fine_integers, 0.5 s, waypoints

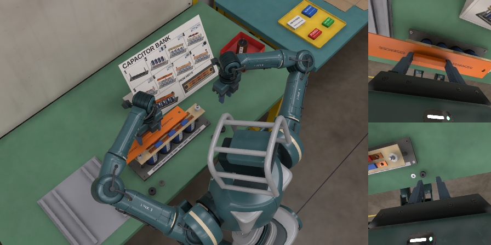R 333 -228 171, -1 0 -100, 3 -100 0, 33. L 411 101 176, 0 2 -100, 2 -100 -2, 79. Base. Camera -193 475 1394, 39 -35 -85, -69 -72 -1
33310,-22826,17082,31367,407,-115,3280,41098,10121,17565,-31212,-302,58,7931,0,0,0

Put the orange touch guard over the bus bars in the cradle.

33313,-22819,17081,31378,410,-105,3280,40075,1395,16150,-31275,-284,39,6936,11,-15,-1
